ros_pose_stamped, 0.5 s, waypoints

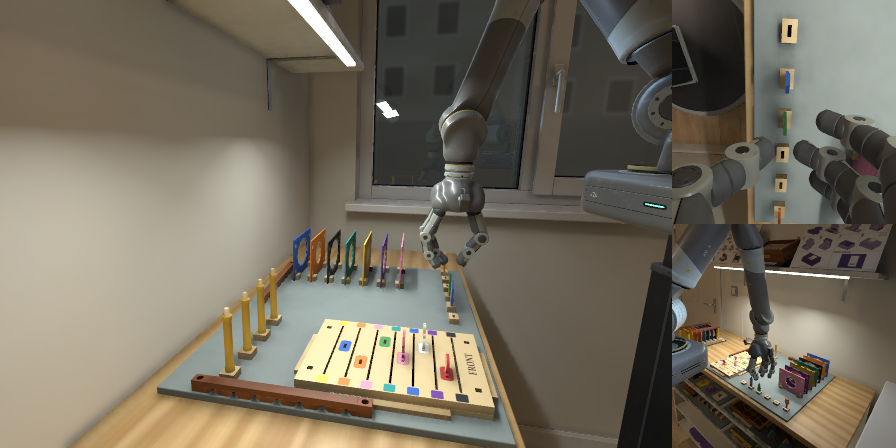R 364 -175 117, 0 0 -100, 97 -24 0, 16, tips 0 -21 176, 30 37 178, 0 19 178, -30 37 178. Base. Camera 652 612 361, -3 -98 -21, -100 3 1
pose: {position: {x: 0.3639, y: -0.1747, z: 0.1173}, orientation: {x: 0.788, y: 0.616, z: 0.000, w: 0.001}}
gripper: {position: 0.0164}
thumb: {thumb_x: 0.0000, thumb_y: -0.0209, thumb_z: 0.1757}
index: {index_x: 0.0303, index_y: 0.0366, index_z: 0.1784}
middle: {middle_x: 0.0000, middle_y: 0.0188, middle_z: 0.1780}
ring: {ring_x: -0.0303, ring_y: 0.0366, ring_z: 0.1784}
base: {forward: 0.0000, left: 0.0000, turn_left: 0.000}

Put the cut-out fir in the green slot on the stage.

pose: {position: {x: 0.3643, y: -0.1744, z: 0.0618}, orientation: {x: 0.788, y: 0.616, z: 0.000, w: 0.002}}
gripper: {position: 0.0171}
thumb: {thumb_x: 0.0000, thumb_y: -0.0214, thumb_z: 0.1758}
index: {index_x: 0.0303, index_y: 0.0367, index_z: 0.1784}
middle: {middle_x: 0.0000, middle_y: 0.0190, middle_z: 0.1782}
ring: {ring_x: -0.0303, ring_y: 0.0367, ring_z: 0.1784}
